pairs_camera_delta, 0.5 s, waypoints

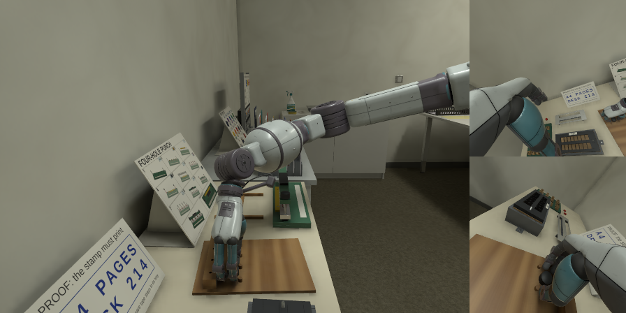R -6 269 726, 4 96 26, -29 26 -92, 35, tips 21 30 153, 34 85 154, 9 86 154. L 105 -217 358, 5 96 26, 98 -9 18, 119, tips 22 14 152, 30 -130 154, 6 -130 154. Camera 479, -4 -96 -26

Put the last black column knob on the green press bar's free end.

R: position x=+0 y=+0 z=+0 rotation rx=-0.1 ry=+0.1 rz=+0.0 grip=-13 thumb thumb_x=+1 thumb_y=+7 thumb_z=+0 index index_x=+0 index_y=-9 index_z=+0 middle middle_x=+0 middle_y=-8 middle_z=+0 | L: position x=+0 y=+0 z=+0
